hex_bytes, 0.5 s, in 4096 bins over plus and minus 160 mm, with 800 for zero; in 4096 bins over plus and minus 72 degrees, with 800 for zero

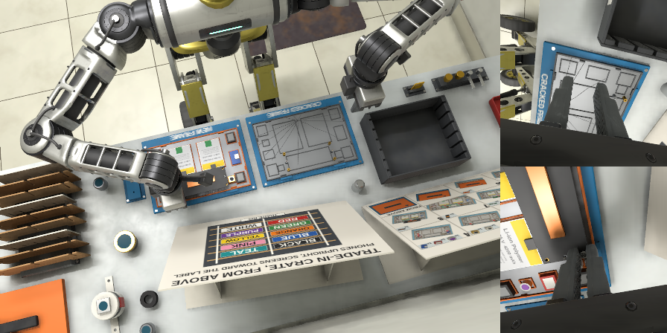R -197 966 223, -1 100 0, 26 0 -97, 8. L 225 878 426, 0 100 0, 24 0 -97, 25. Base. Camera 989, -2 96 29, 100 2 0

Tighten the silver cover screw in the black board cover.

8007FF8007F7801807D14800800800800800800C5F800800800
